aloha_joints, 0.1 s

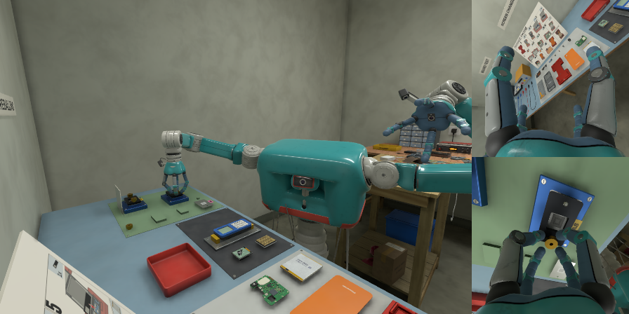R joints 80 93 -53 107 105 -99 -100, 438 -419 50, 0 0 -100, -72 70 0, 27, tips 0 -20 123, 21 0 123, 0 20 123, -21 0 123. L joints 23 93 64 132 -78 90 -53, 334 353 309, 89 -23 -38, -29 -95 -9, 126, tips 0 73 123, 73 0 123, 0 -73 123, -73 0 123. Torso joints 217. Base. Camera 1026 318 370, -79 -58 -20, -59 81 -2
[0.396, 1.621, 1.120, 2.304, -1.361, 1.568, -0.933, 1.00, 0.000, 0.073, 0.123, 0.073, 0.000, 0.123, 0.000, -0.073, 0.123, -0.073, 0.000, 0.123, 1.389, 1.629, -0.917, 1.866, 1.837, -1.730, -1.746, 0.22, 0.000, -0.020, 0.123, 0.021, 0.000, 0.123, 0.000, 0.020, 0.123, -0.021, 0.000, 0.123, 0.217, 0.000, 0.000, 0.000]

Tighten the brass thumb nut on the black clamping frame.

[0.395, 1.620, 1.118, 2.305, -1.362, 1.568, -0.933, 1.00, 0.000, 0.073, 0.123, 0.073, 0.000, 0.123, 0.000, -0.073, 0.123, -0.073, 0.000, 0.123, 1.386, 1.626, -0.914, 1.867, 1.834, -1.732, -2.266, 0.22, 0.000, -0.020, 0.123, 0.021, 0.000, 0.123, 0.000, 0.021, 0.123, -0.021, 0.000, 0.123, 0.218, 0.000, 0.000, -0.001]
